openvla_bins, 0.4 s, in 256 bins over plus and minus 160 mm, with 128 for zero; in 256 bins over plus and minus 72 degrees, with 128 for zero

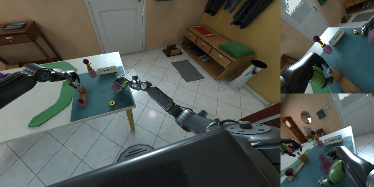R -171 -49 682, -88 44 18, -31 -81 50, 75, tips 15 2 125, 21 92 125, 4 92 125, -12 93 122, -28 94 107. L -411 -60 630, 0 57 82, -7 82 -57, 19, tips 15 -23 125, 15 -70 126, 6 -44 74, -9 -40 66, -21 -39 60. Base. Camera 569, 0 -58 -81

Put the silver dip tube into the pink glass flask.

128 128 128 128 128 128 202 128 127 128 128 128 128 128 128 128 128 128 128 128 128 128 129 127 128 128 128 128 23 128 122 128 128 134 128 128 128 128 128 128 128 128 128 128 128 128 128
